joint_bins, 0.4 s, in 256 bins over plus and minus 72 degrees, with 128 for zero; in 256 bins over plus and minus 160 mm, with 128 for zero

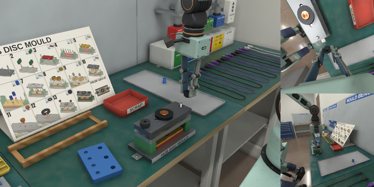R joints 35 10 16 119 -3 52 -91, 395 -129 131, 0 1 -100, 96 -27 -1, 27. Torso joints 281. Base. Camera -21 633 561, 56 -69 -46, -77 -63 0

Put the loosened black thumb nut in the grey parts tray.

125 145 109 118 131 121 195 32 128 128 128 128
